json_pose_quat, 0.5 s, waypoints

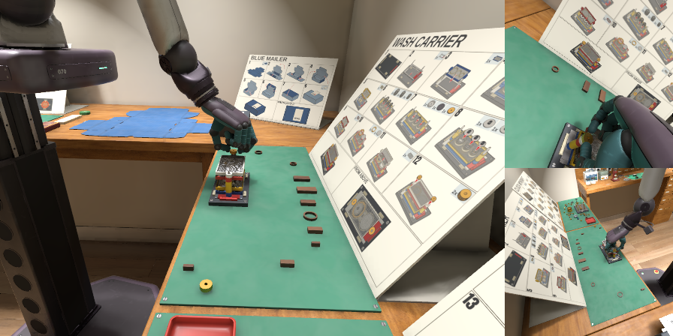R 503 56 950, -1 0 -100, 99 12 -1, 7, tips 19 31 106, 18 63 109, 7 44 72, -10 41 65, -22 40 58. Base. Camera 690 -547 1186, -21 89 -39, 97 24 3
{"arm": {"position": [0.503, 0.056, 0.950], "rotation": [0.003, -0.664, -0.748, 0.001], "gripper": 0.007, "thumb": [0.019, 0.031, 0.106], "index": [0.018, 0.063, 0.109], "middle": [0.007, 0.044, 0.072], "ring": [-0.010, 0.041, 0.065], "little": [-0.022, 0.040, 0.058]}, "base": [0.000, 0.000, 0.000]}

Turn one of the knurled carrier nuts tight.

{"arm": {"position": [0.503, 0.055, 0.949], "rotation": [-0.002, -0.664, -0.748, 0.001], "gripper": 0.002, "thumb": [0.008, 0.035, 0.105], "index": [0.028, 0.057, 0.108], "ring": [-0.010, 0.041, 0.064], "little": [-0.021, 0.040, 0.058]}, "base": [-0.001, 0.000, 0.000]}
